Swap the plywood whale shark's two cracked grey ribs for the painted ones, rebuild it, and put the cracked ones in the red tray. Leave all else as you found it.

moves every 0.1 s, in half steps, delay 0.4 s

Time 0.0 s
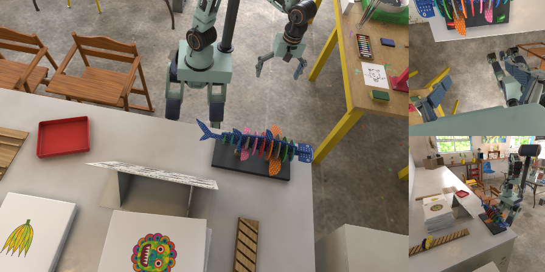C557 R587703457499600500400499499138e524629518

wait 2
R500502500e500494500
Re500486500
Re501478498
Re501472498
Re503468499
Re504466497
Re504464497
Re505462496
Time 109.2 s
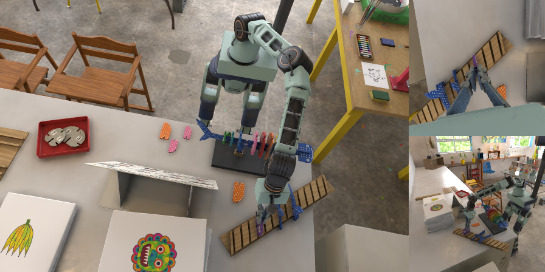C557 R572750331501597474400500498005e589664434

R474440600504512502500
R479444600504512502500e522428576
R483448600504514502500e520434580
R484448603504512502500e511436584
R485448606504510502500e503438591
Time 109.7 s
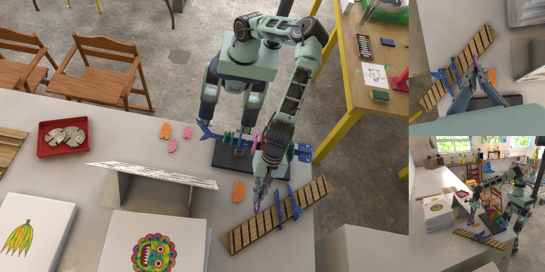C557 R567734350500596473400501504005e596642448

R488452605e494442593
R491456603502504501500e487444598
R497464601e480448599
R502478592e479462589
R503506573
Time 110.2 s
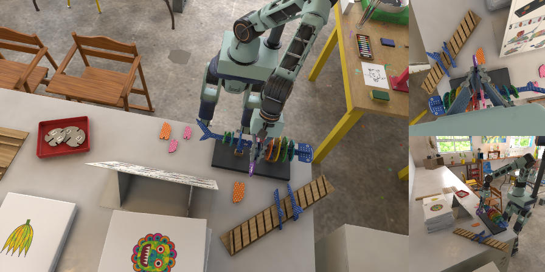C557 R563719379496596474401500514005e600622472

R502528547
R499534522
R500530509
R499516502
hold
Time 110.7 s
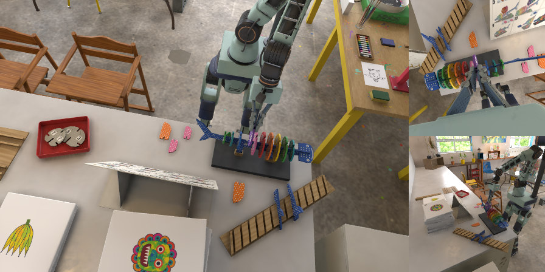C557 R563713404496596474401500516005e595610497

hold
hold
R500502500
R500506500
R500508500
R500510500
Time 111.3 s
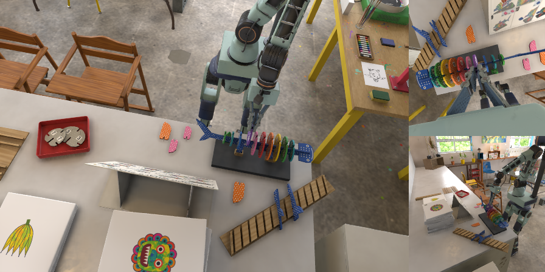C557 R563719407495597475401500516005e595610497

R499510502
R499510502
R500510500
R501510498
R500510500501500498500
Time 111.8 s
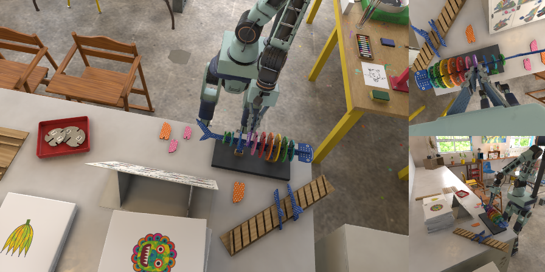C557 R563721407495597475401499516005e595610496

R499510502
R500510500
R500512500
R500512500
R500510500
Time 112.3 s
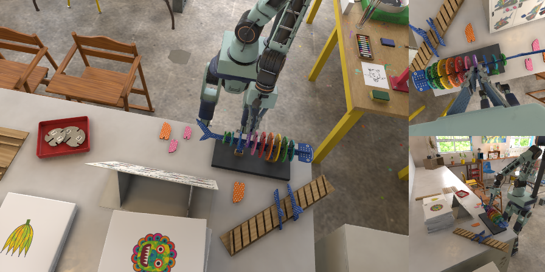C557 R563724408496597475401500516005e595610494

R500510500
R500510500
R500510500
R500510500
R500510500
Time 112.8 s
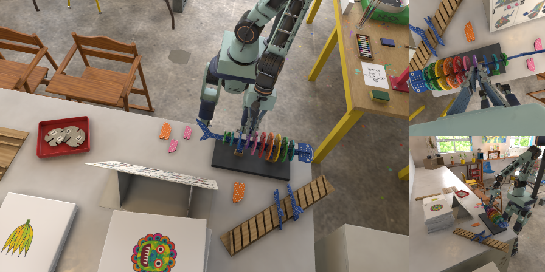C557 R563727408496597475401500516005e595611492

R500510500
R500510500
R500510500
R500510500
R500510500
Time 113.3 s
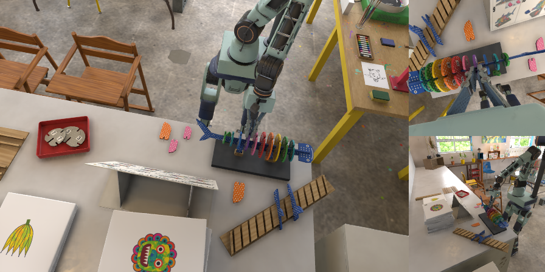C557 R563730408496597475401500516005e595611491

hold
R500500500
hold
R500500500
hold
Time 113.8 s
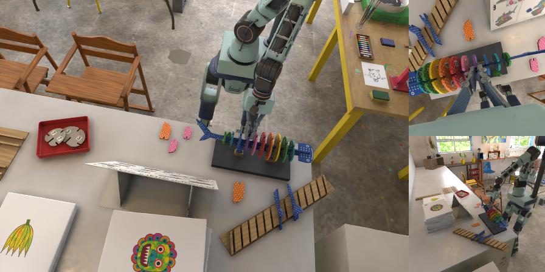C557 R563732407496597475401500516005e595612489

hold
hold
R500500500500500500510
R500500500502500501509
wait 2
R502496501
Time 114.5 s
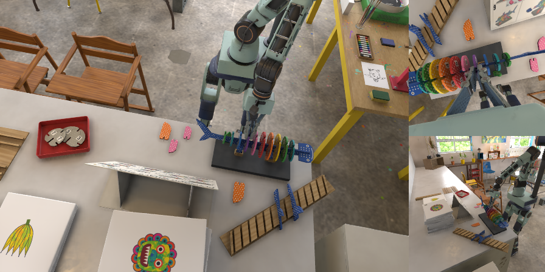C557 R563732408496597475401500516005e595612489

R502484501
R501466498
R503442495
R513428484500498500500
R527434467502494501500
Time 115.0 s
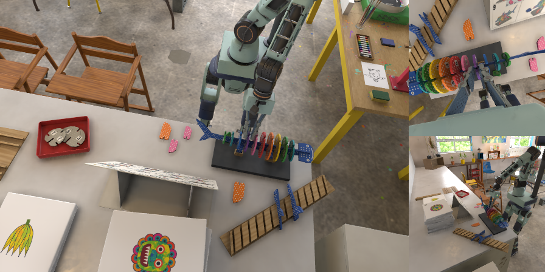C557 R563731408496597476401500516015e595612489

R541452447504492500500e529518477
R557480426504490500500e542534445
R568504414504488500509e543546426
R569522412505486498500e538552418
R568532414505486498500
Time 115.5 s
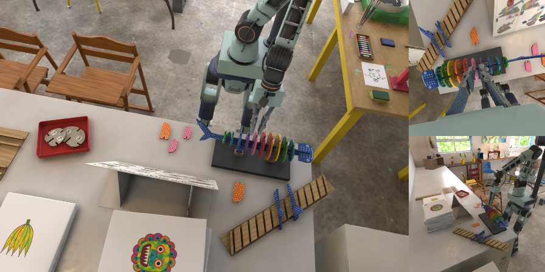C557 R567715402496597476401500513015e595610495

R564540417504488497500
R566546418503490499500
R563548418501492498500
R564548421
R562550420e512580436
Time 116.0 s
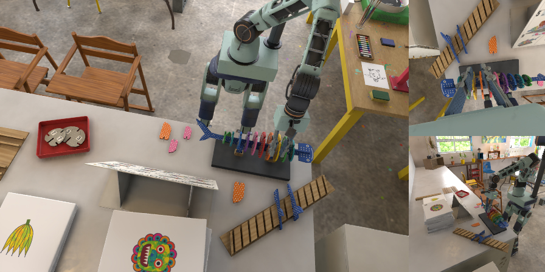C557 R585719379499598482400499502024e605623475

R561550422
R555546430
R545536443
R528522461
R517514477
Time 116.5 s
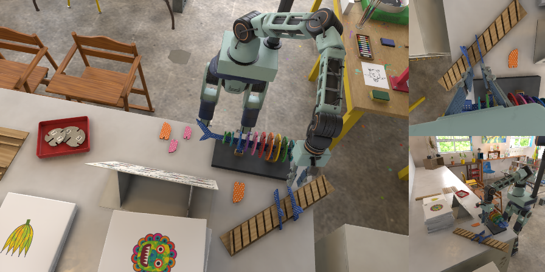C557 R601732357500599484400499497024e609643455

R508506490
hold
hold
hold
R498514495
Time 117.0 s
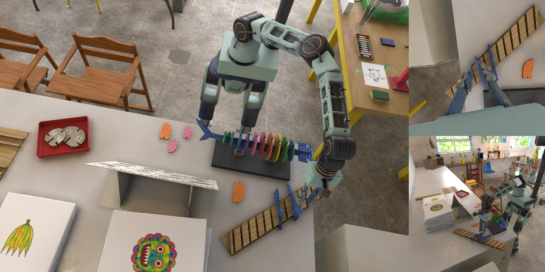C557 R610739345500599483400499497024e607659444

R498532492
R497554494
R498564499
R500554500
R500536500
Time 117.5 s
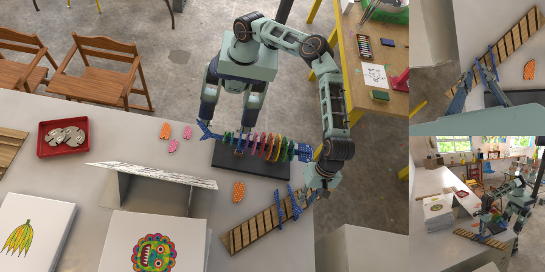C557 R610741344500598483400500497024e607660443

R500518500
hold
R500502500
R500500500500500500476
hold
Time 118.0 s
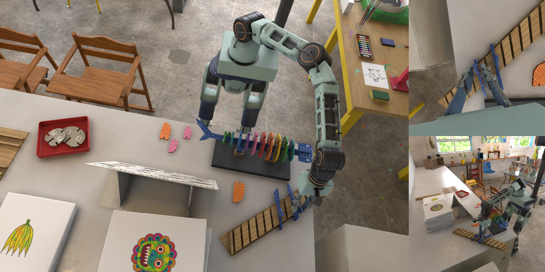C557 R610754344500598483400500497024e607665441

hold
hold
hold
hold
hold
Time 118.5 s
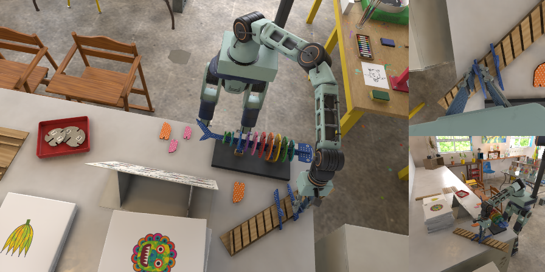C557 R610754344500598483400500497009e607666441

hold
R500486500
R499466502e503488506
R495436509500506500500e506472515
R488412514500516500500e504454523
R479408525500534500500e508450527
R469414535502550501500
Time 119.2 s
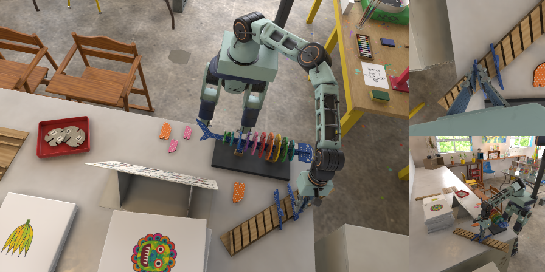C557 R610753344500598483400500497005e607665441

R467424543502556501500
R466432545502558501500
R465440547502560501500
R467444548502558501500e517476532
R468442553502560501500e518478533
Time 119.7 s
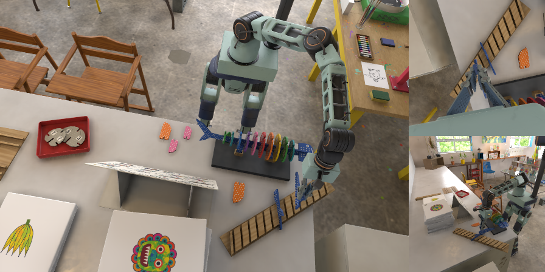C557 R605732349497598482402500521005e610653449

R469446556502558501500
R468448558502558501500
R466450561502560501500
R469458565502558501500
R468470571502558501500e517488535
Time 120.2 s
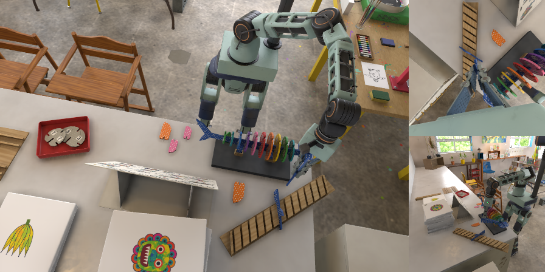C557 R596714363488598487429501570005e614644459

R468488578502560501500
R469508581502558501500
R473526579504546502500
R477538572504534502500
R485536551502518501500e522506526
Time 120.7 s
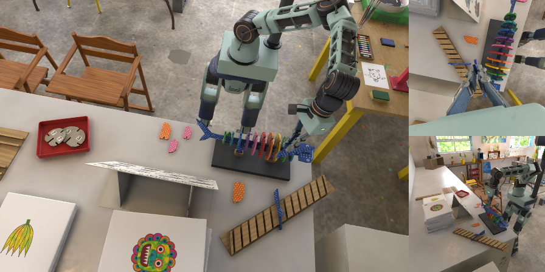C557 R588702381483598495477501597005e618637470

R493526530
R498512512502502501500
R498504504
hold
hold
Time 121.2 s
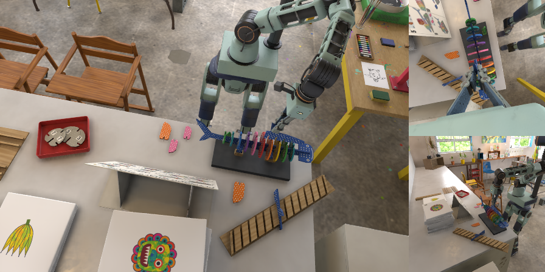C557 R582709401483598502515500599005e624636480

hold
R498502499
R497502501499500497500
R497506501
R497508501
R500512500
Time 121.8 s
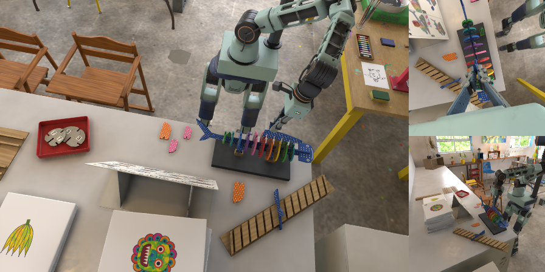C557 R581710402482598503516499599005e625636481

R500512500
R500510500
R500510500
R502512501
R502512501
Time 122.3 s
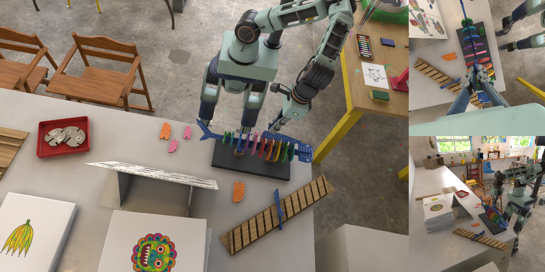C557 R581713402484599503516499599005e625636481

R500510500
R500510500
R500510500
R500510500
R500512500
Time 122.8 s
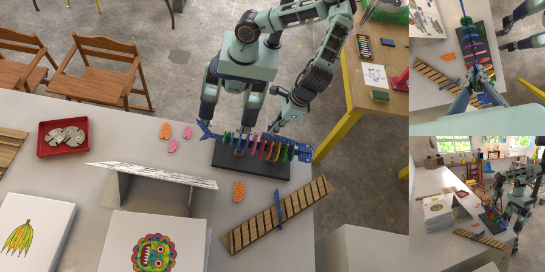C557 R581716402484599503516499599005e626637480

R500512500
R500510500
R500510500
R500512500
R500512500
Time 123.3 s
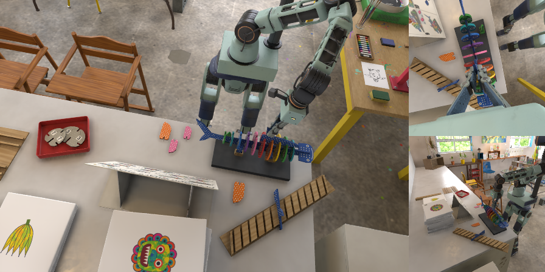C557 R581719402484599503516499599005e626638480

R500510500
hold
R500500500
hold
hold
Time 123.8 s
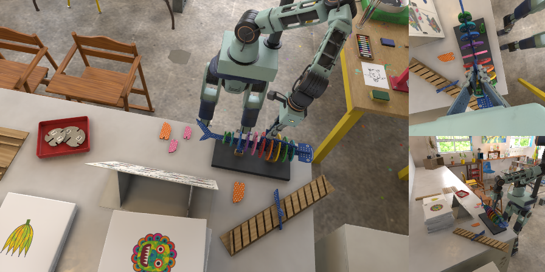C557 R581722402483599503516500599005e627639479

hold
hold
hold
R503500499500500500518
hold
hold
